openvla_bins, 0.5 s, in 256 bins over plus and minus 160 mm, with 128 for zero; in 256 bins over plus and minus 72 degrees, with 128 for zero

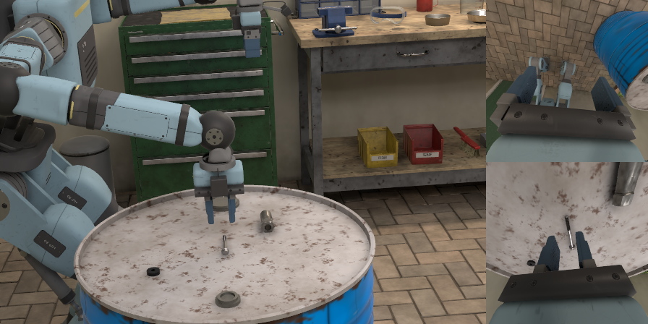R -43 103 1514, 6 94 35, 100 -7 3, 30. L 23 -307 2079, 6 94 35, 5 34 -94, 94. Camera 1559, -6 -94 -35

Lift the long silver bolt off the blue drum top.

133 161 135 128 129 128 66 128 128 128 128 128 128 255
